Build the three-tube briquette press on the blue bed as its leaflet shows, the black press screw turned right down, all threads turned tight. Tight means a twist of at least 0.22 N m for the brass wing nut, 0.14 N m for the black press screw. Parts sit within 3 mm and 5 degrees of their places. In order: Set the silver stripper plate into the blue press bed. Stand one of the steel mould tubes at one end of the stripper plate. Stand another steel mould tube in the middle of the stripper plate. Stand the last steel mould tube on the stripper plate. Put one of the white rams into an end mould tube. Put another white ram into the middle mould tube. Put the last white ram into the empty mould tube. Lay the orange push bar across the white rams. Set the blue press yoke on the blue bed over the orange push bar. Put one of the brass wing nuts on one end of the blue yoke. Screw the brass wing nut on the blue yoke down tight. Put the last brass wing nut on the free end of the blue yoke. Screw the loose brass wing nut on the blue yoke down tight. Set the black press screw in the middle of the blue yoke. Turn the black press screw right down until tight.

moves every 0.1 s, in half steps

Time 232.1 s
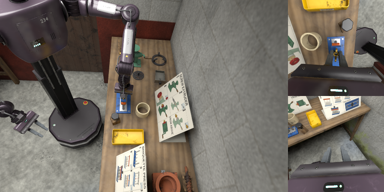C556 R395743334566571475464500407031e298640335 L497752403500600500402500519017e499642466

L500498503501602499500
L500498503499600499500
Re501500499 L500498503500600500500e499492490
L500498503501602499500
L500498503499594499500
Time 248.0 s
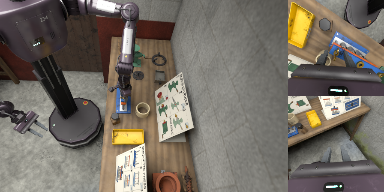C556 R395743334566571475464500407031e298640334 L497752403500600500446500584052e499638463

L498500504500400500500
L498500504500398500500
L499500501500398500500
L499498501500400500500
L499498501500400500500
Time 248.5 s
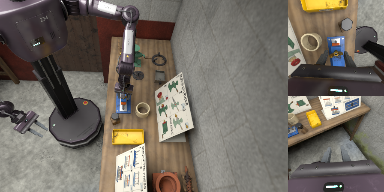C556 R395743334566571475464500407031e298640334 L497752403500600500400500503052e499645467

L500500503500398500500e498518504
L500500503500398500500
L500498503500400500500
L498498504500400500500
L500500503500398500500
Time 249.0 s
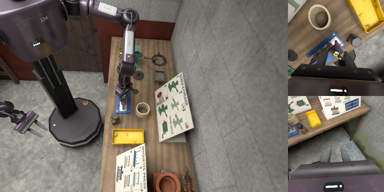C556 R395743334566571475464500407031e298640334 L497752403500600500442500418052e498650470

L499500501500398500500e497516500
L499498501500398500500
L499498501499400499500
L498500504500400500500
L500500503500400500500e497512500
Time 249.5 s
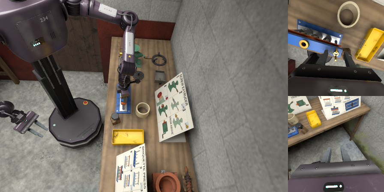C556 R395743334566571475464500407031e298640335 L497752403500600500536500407052e497655472

L500498503500398500500
L499498501500398500500
L499500501500398500500
L499500501499400501500
L500498503499400501500
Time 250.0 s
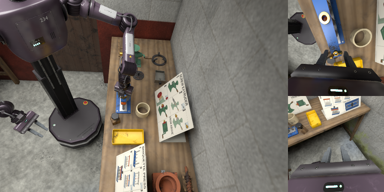C556 R395743334566571475464500407031e298640335 L497752403500600500595500468052e496659473

L500498503500398500500e502496496
L500500503500422500500
L499498501500464500500
hold
hold
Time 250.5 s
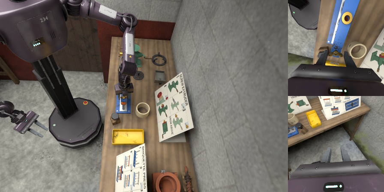C556 R395743334566571475464500407031e298640335 L497752403500600500597500523052e496659473

L500500503500502500460
L500500503500500500460
L499498501500500500460
hold
L500498503500500500490
L500498503500500500490
L500498503500500500490
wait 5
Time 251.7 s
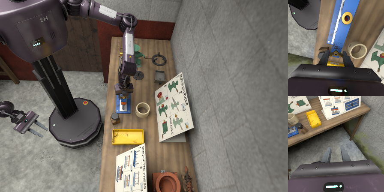C556 R395743334566571475464500407031e298640335 L497752403500600500597500523043e496659473

L500498503500546500500e503488494
L500498503500592500500
L500498503500604500500
L500498503500604500500
L500498503500606500500e505480490
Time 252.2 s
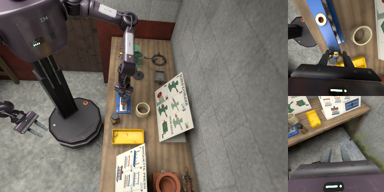C556 R395743334566571475464500407031e298640334 L497752403500600500591500460043e497656472

L500498503500606500500
L500498503500606500500
L500498503500606500500
L500498503500606500500
L500498503500606500500e503480486
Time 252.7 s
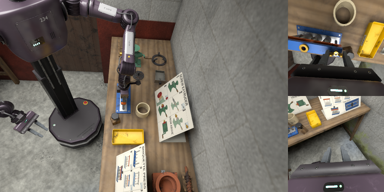C556 R395743334566571475464500407031e298640334 L497752403500600500503500400043e498651470

L500498503499606499500
L500498503499606499500
L500498503500606500500e502480487
L500498503500606500500
L500498503500606500500
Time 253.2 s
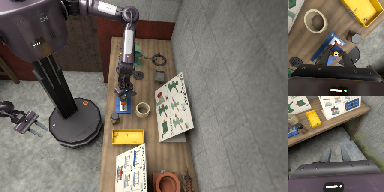C556 R395743334566571475464500407031e298640335 L497752403500600500416500446043e499646468

L500498503500602500500e501476483
L500498503500588500500
L500496503500572500500
L500496503500552500500
L500496503500534500500
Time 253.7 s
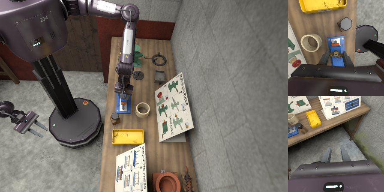C556 R395743334566571475464500407031e298640334 L497752403500600500402500519043e499641465

L500496503499516499500
hold
L500496503500502500500
hold
hold
L500496503500510500500
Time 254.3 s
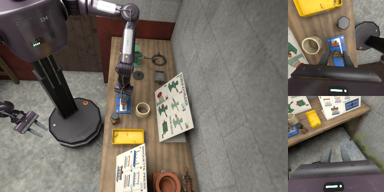C556 R395743334566571475464500407031e298640334 L497752403500600500404500526043e499641465

L500496503500518500500
L500496503500518500500
L500496503500514500500
L500496503500510500500
hold
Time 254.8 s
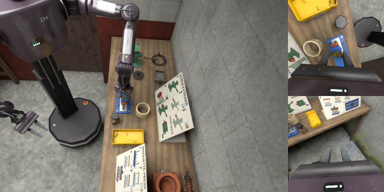C556 R395743334566571475464500407031e298640334 L497752403500600500408500538043e499640464

hold
L500496503499502499510
L500496503499502499509
hold
hold
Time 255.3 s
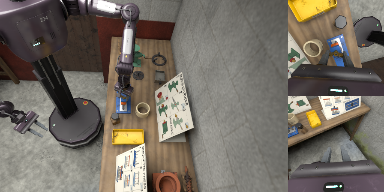C556 R395743334566571475464500407031e298640334 L497752403500600500408500539047e499640465

hold
L498498504500500500500
hold
hold
L500478503500500500528
L496458498500496500500
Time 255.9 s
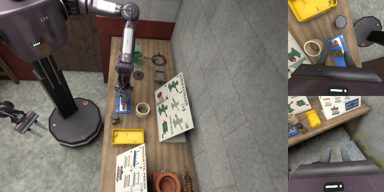C556 R395743334566571475464500407031e298640334 L497750403500600500408500539052e499639465

L485458481500478500500
L475470461500456500500
L468486448500444500500
L467500444500438500500
L472518452500436500500
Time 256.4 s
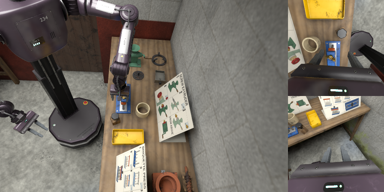C556 R395743334566571475464500407031e298640334 L491744394500600500400500505080e498640457

L477534464500436500500e486532453
L481548474500436500500
L485554478499436501500
L488556481499440501500
L491554487499446499500
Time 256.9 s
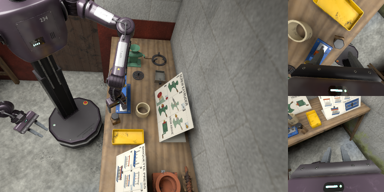C556 R395743334566571475464500407031e298640334 L486757383499600500419500441080e494651448

L492546488499454499500
L493536493500464500500
L496524496500474500500
L497514497499484499500
L499506501
